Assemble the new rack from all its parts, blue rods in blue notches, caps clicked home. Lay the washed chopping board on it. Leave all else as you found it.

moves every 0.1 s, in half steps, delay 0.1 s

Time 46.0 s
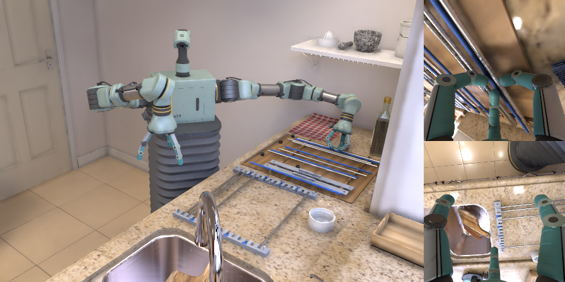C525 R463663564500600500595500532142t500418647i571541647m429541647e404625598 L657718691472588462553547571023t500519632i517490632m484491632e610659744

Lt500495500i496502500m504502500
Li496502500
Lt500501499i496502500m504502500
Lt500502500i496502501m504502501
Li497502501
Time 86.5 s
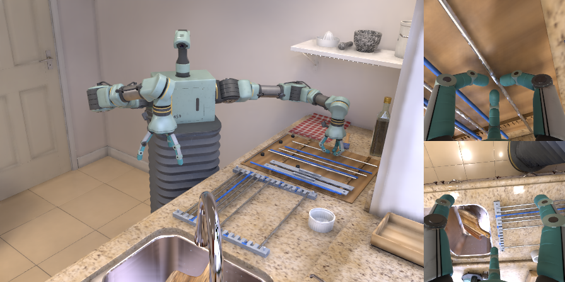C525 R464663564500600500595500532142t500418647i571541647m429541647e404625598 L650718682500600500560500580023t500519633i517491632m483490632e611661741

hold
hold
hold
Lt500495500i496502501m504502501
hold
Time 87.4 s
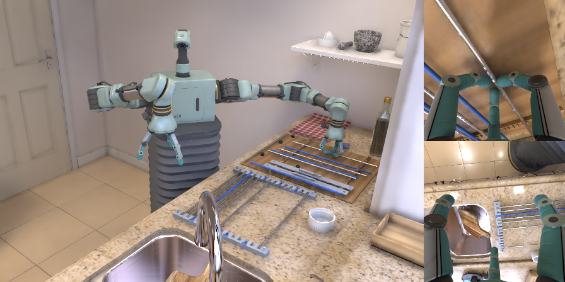C525 R464663564500600500595500532142t500418647i571541647m429541647e404625598 L650719682500600500560500580012t500515633i512493633m488493633e611661741

Li495503500m505503500
Lm504503500
Li496502500m505503499
Lt500499500i499501499m502501499
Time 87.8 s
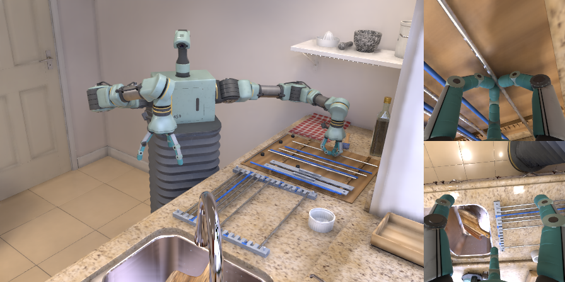C525 R463663564500600500595500532142t500418647i571541647m429541647e404625598 L649719682500600500560500580006t500517632i507496633m493496633e611661741

Lt500496498i496502496m504502496
Lt500494497i494503494m506504494
L497482502i493504494m507504494
L496456501t500496499i495502497m505503497
L483430488500506500500
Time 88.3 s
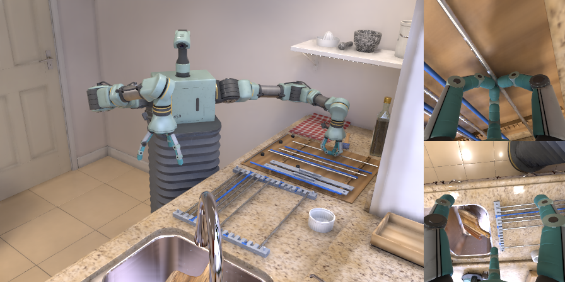C525 R464663564500600500595500532142t500418647i571541647m429541647e404625598 L649719682500600500560500580005t500515632i507496632m493496633e611661741

L459416463500514503500
L431424437500526503500t500497498
L408446414499536506500
L394470402499542506500
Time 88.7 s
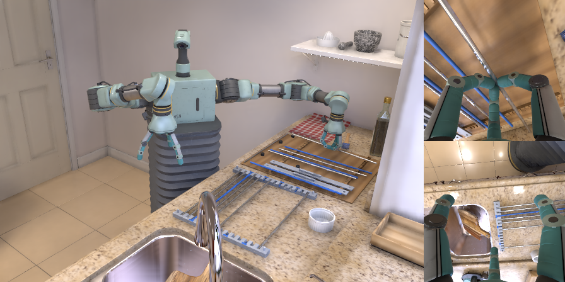C525 R464663564500600500595500532142t500418647i571541647m429541647e404625598 L646709678500600500564501577005t500515633i507496633m494496633e612658739

L388486394499544506500
L384494392499546506500
L384496392499546506500
L383496391498546507500
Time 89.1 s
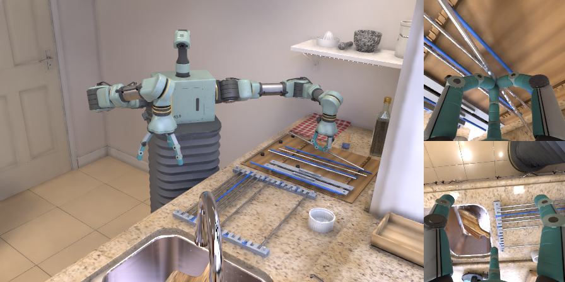C525 R464663564500600500595500532142t500418647i571541647m429541647e404625598 L630705662497600500579502561005t500515632i507496633m494496633e614652730

L383496391499546508500e504448391
L383496391499546508500e498448380
L383496391498546507500
L384496392498546507500
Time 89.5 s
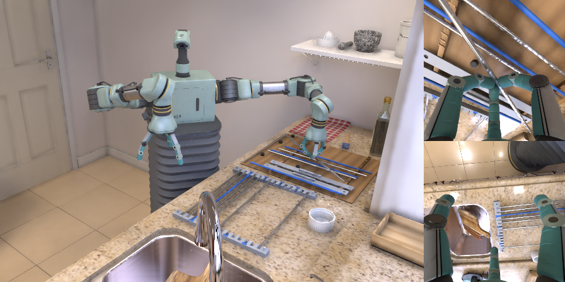C525 R464663564500600500595500532142t500418647i571541647m429541647e404625598 L614705645494600501592505540005t500515632i507496633m494496633e615645715

L383498394498546507500
L384498392498546507500t500496498i494503495m506504495
L383496391498546507500t500495498i493504495m507504495
L383496391498546507500t500494497i492504494m508505494
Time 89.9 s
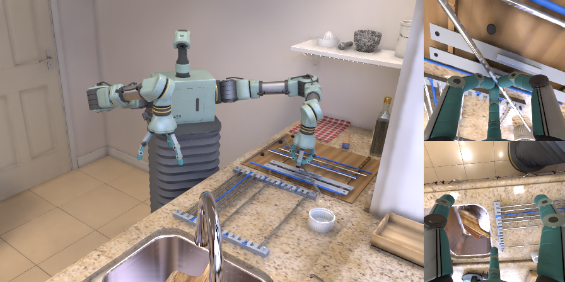C525 R464663564500600500595500532142t500418647i571541647m429541647e404625598 L597705629491600502598508517005t500515632i507496633m494496633e613639697

L382496389498546507500
L383496391499546506500e435484360
L383498391499546506500i492505494
L383496391499546506500
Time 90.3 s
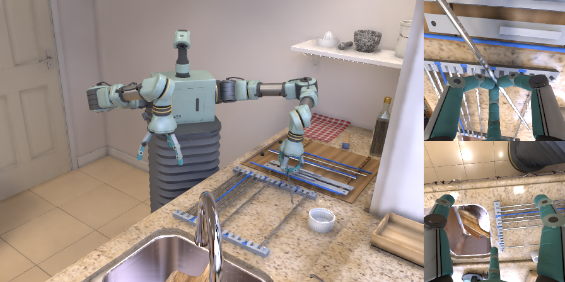C525 R464663564500600500595500532142t500418647i571541647m429541647e404625598 L580705612488599504599512493004t500514632i506496633m494496633e607637676

L383498391498546507500
L383496391498546507500
L383498391498546507500
L385504394496546505500
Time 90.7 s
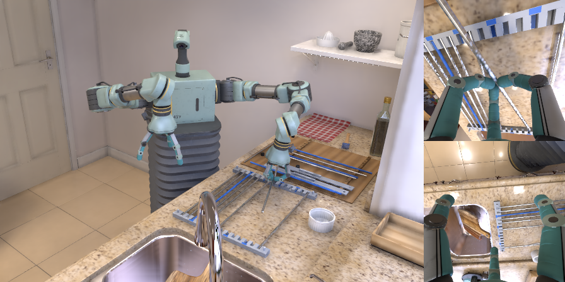C525 R463663564500600500595500532142t500418647i571541647m429541647e404625598 L563705595487599507594515470004t500514632i506496633m494496633e594636657

L388518397496544505500
L407538415498536504500i493505494
L436558443498524504500
L465558471
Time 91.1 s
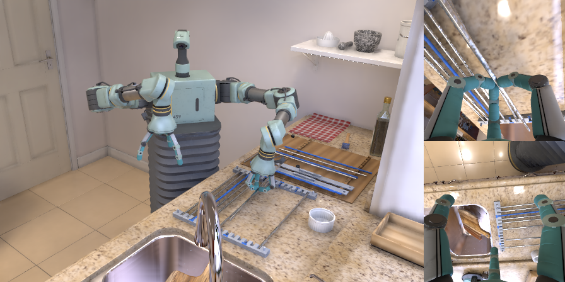C525 R463663564500600500595500532142t500418647i571541647m429541647e404625598 L547707578486599510584517449003t500514632i506496633m494496633e577638640

L487542490
hold
L500506503
hold
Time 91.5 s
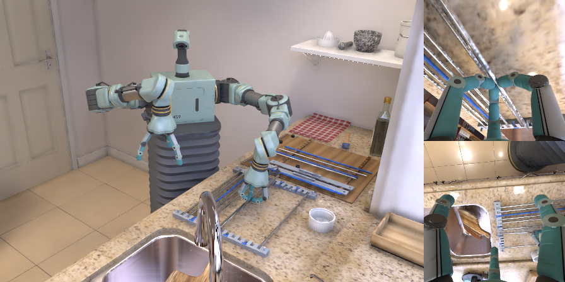C525 R463663564500600500595500532142t500418647i571541647m429541647e404625598 L543715574485598510581518445003t500514632i506496633m494496633e572644635

hold
hold
hold
L501498504
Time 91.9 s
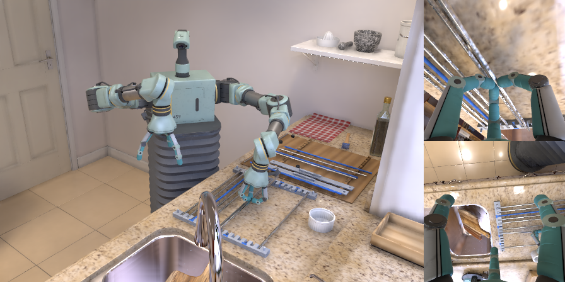C525 R463663564500600500595500532142t500418647i571541647m429541647e404625598 L542715574485598510581518445003t500514632i506496633m494496633e572644635

L502498506
hold
L502498506
hold
hold
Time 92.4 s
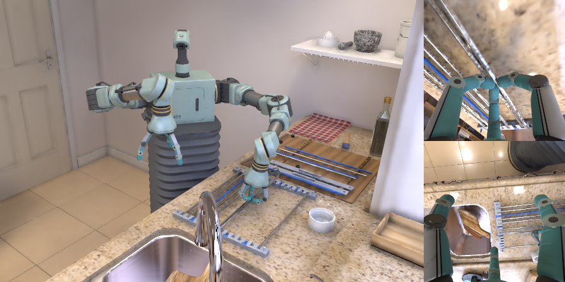C525 R463663564500600500595500532142t500418647i571541647m429541647e404625598 L543716575485598510581518445003t500514632i506496633m494496633e573644636

hold
L502504506498496501500
L505512509495494504500
L505516509495492504500
L502514506
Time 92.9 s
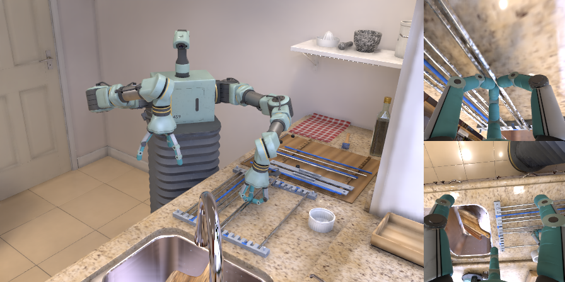C525 R463663564500600500595500532142t500418647i571541647m429541647e404625598 L543717575484598509582518446003t500514632i506496633m494496633e574644636

L498510501
L496506498
L496506498
L496506501498500501500
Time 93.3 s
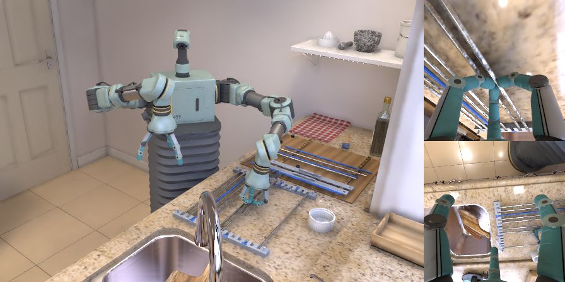C525 R463663564500600500595500532142t500418647i571541647m429541647e404625598 L543719575483598507583518447003t500514632i506496633m494496633e575646637

L497506502497500502500
L498504504
L501502504
hold
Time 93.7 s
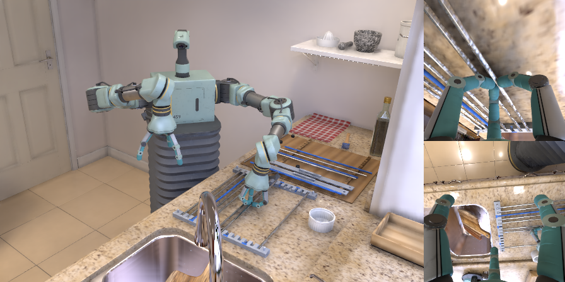C525 R463663564500600500595500532142t500418647i571541647m429541647e404625598 L543720575482598506583518447003t500514632i506496633m494496633e575647637

hold
hold
L500498503t500496497i495504495m506504494
Lt500499498i501500497m499500497
Lt500504500i508496500m492496499
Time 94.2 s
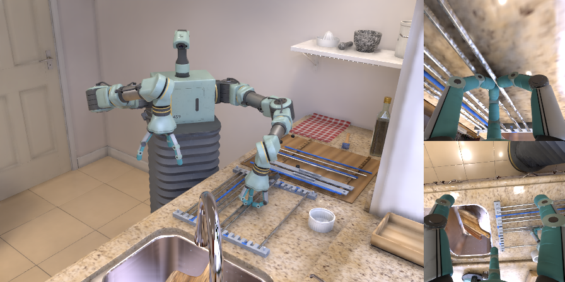C525 R463663564500600500595500532142t500418647i571541647m429541647e404625598 L543720575482598506583518447003t500514632i506496632m494496633e576647637

Lt500505501i511495501m489495500
Lt500506501m490495501
Lt500503501i506497501m494497501
Lt500501500
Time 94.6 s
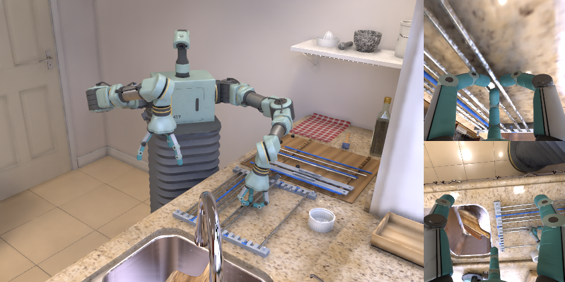C525 R463663564500600500595500532142t500418647i571541647m429541647e404625598 L543720575482598506583518447021t500519633i516491633m484491632e576647637

hold
L500484503
L500458503
L510432513499496498500
L529410531499488498500
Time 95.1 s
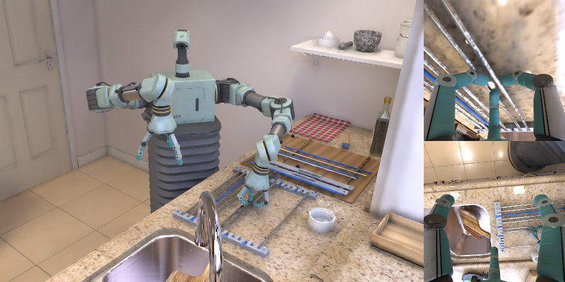C525 R463663564500600500595500532142t500418647i571541647m429541647e404625598 L543719575482598506583518447024t500520633i517490633m483490633e576647637

L554416557500476497500
L579438580502466496500
L597466597504458495500
L608484604504452495500
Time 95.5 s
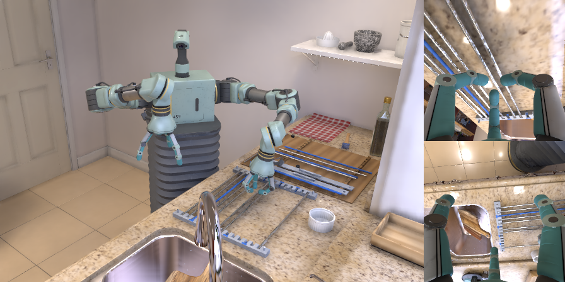C525 R463663564500600500595500532142t500418647i571541647m429541647e404625598 L549707580483598504588517455024t500520633i517490633m483490633e583639644

L610494607504450495500
L609496608504450495500
L609498608504450495500
L607496607504450495500
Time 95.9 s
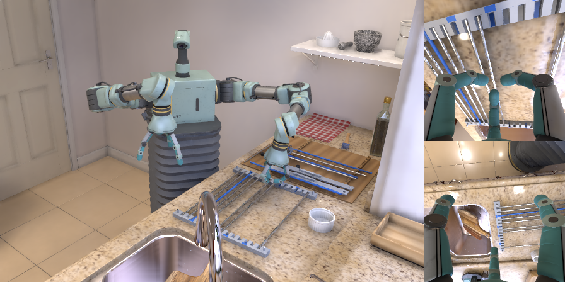C525 R463663564500600500595500532142t500418647i571541647m429541647e404625598 L565706596485599502596515478024t500520633i517490633m483490633e598637661

L609498608505450494500
L609496608504452492500e552502617
L607498607504452492500e545504617
L607498607502452493500
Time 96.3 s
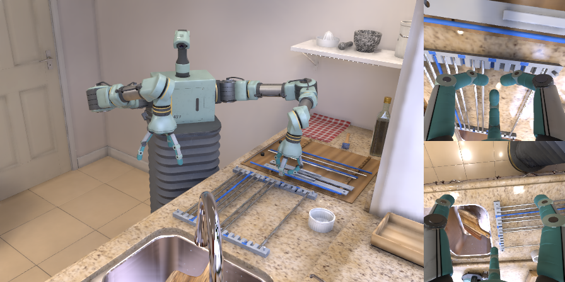C525 R463663564500600500595500532142t500418647i571541647m429541647e404625598 L582706612488599500599512504024t500520633i517490633m483490633e608638680

L607498607504450495500
L607498607504450495500
L607496607505450494500
L607498607505450494500
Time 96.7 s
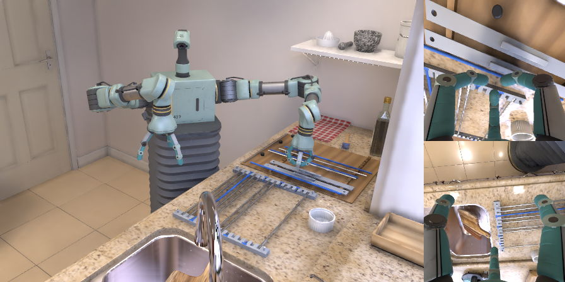C525 R464663564500600500595500532142t500418647i571541647m429541647e404625598 L598706628491600498595509529024t500520633i517490633m483490633e614640698

L607496607504450492500
L607498607504450492500
L607498607504450492500
L607498607504452492500
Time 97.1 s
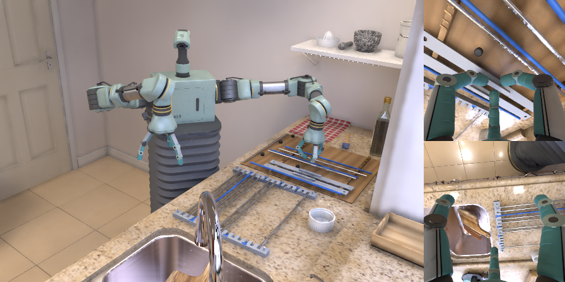C525 R464663564500600500595500532142t500418647i571541647m429541647e404625598 L614706643495600498585505553024t500520633i517490633m483490633e615645715

L605504603504452495500
L601518602504454495500
L583538585504460495500
L556556560
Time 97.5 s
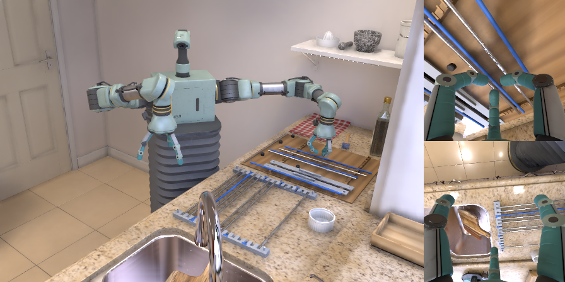C525 R464663564500600500595500532142t500418647i571541647m429541647e404625598 L631706659498600499569502572024t500520633i517490633m483490633e614651728

L528556534502486496500
hold
L501518504
hold
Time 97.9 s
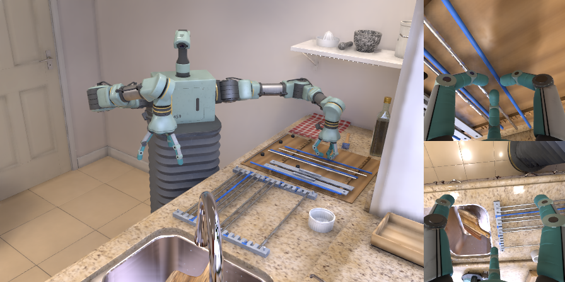C525 R464663564500600500595500532142t500418647i571541647m429541647e404625598 L638715666500600500560500580024t500520633i517490633m483490633e613654733

hold
hold
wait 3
L494496499
hold
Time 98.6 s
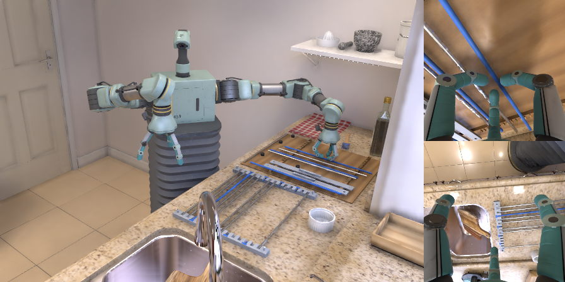C525 R464663564500600500595500532142t500418647i571541647m429541647e404625598 L638716666500600500560500580024t500520633i517490633m483490633e613654733

hold
hold
hold
L498502501
L498510501
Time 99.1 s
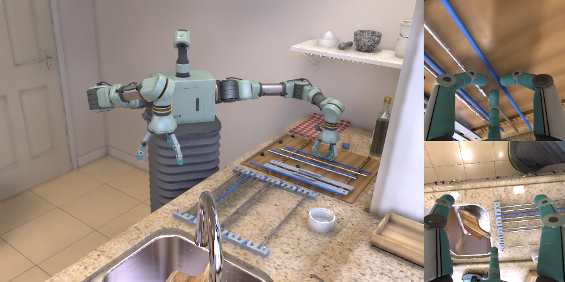C525 R464663564500600500595500532142t500418647i571541647m429541647e404625598 L638716666500600500560500580024t500520633i517490633m483490633e613654733

L498516501
L498518501
hold
hold
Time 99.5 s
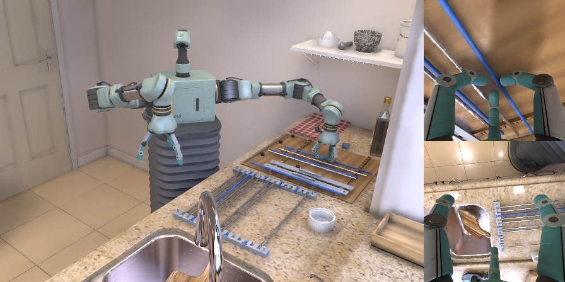C525 R464663564500600500595500532142t500418647i571541647m429541647e404625598 L638718666500600500560500580024t500520633i517490633m483490633e614654733

L497500502
hold
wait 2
Lt500495500i496502500m504502500
Lt500494500i495503500m504503500
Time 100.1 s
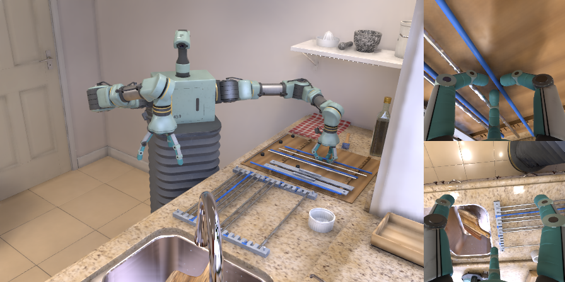C525 R464663564500600500595500532142t500418647i571541647m429541647e404625598 L638719666500600500560500580024t500520633i517490633m483490633e614654733

Lm504503500
Lt500501500i495503500m504503500
Li495503500m505502500
Li495503500m505502500
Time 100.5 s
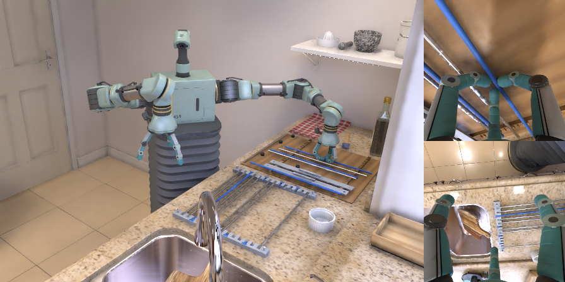C525 R464663564500600500595500532142t500418647i571541647m429541647e404625598 L638719666500600500560500580014t500515633i512493633m487493633e614654733

Li495503500m505503500
Li495503499m505503500
Li495503499m505503500
Lt500498499i498501498m501501498
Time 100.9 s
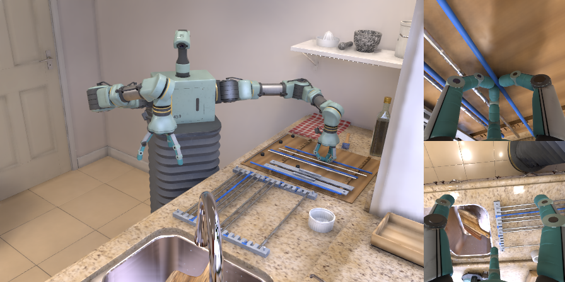C525 R463663564500600500595500532142t500418647i571541647m429541647e404625598 L638719666500600500560500580007t500517633i507496634m493496633e614654733

Lt500496498i495502496m503502496
Lt500494497i493504494m506503494
L498492501t500494497i493504494
L498470501t500494497i493504494m507504495
L493444498500502500500
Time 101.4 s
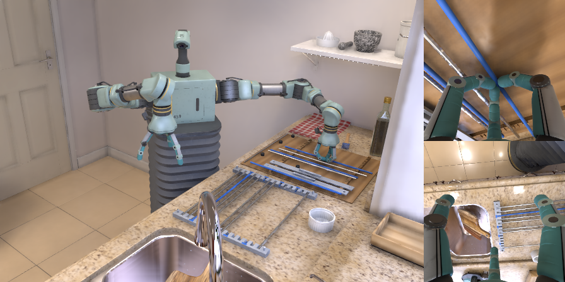C525 R464663564500600500595500532142t500418647i571541647m429541647e404625598 L638719666500600500560500580004t500515632i506497632m494496632e614654733

L471422482500510500500
L444416460499522498500
L413432436499534498500
L395456419500542497500e507462434
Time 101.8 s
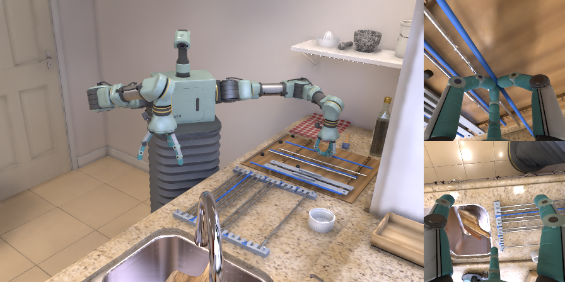C525 R464663564500600500595500532142t500418647i571541647m429541647e404625598 L635710664500600500563500577004t500515632i506497632m494496632e614653732

L382478412502546499500e507456421
L378490407502550499500e505450405
L376494408500550500500
L375496410499550498500
